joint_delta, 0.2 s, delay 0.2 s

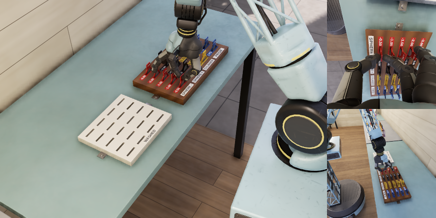R joints 13 33 -29 124 43 27 -67, 512 -323 73, 10 -2 -99, 98 -14 10, 3, tips 0 -14 176, 30 95 176, 0 12 178, -30 95 176. Torso joints 542. Camera 69 738 996, 32 -65 -69, -91 -41 -4

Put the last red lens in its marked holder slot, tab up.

R448462443498456544546507t500496500i500523486m500504500r500520488
